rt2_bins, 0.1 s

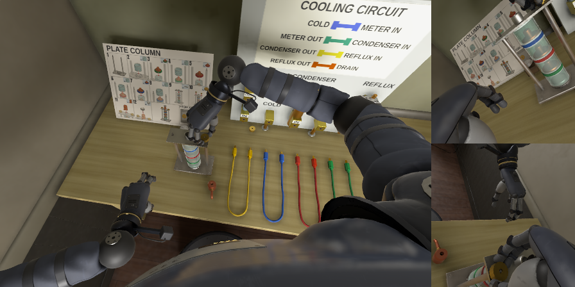R 450 -75 221, 0 0 -100, -36 93 0, 22, tips 15 28 125, 24 65 126, 6 66 125, -10 40 66, -21 39 59. L 349 134 122, 33 -7 -94, -92 19 -34, 68, tips 15 -5 125, 23 -88 125, 6 -88 125, -10 -40 66, -21 -39 60. Base. Head -15 60. Camera 115 -18 754, 49 -13 -86, -27 -96 0

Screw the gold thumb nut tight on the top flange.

0 128 128 128 128 127 130 236 128 125 128 128 130 127 128 127 128 128 128 128 128 128 128 128 128 128 128 128 128 74 128 128 128 128 128 128 128 128 128 128 128 128 128 128 128 128 128 128 128 128
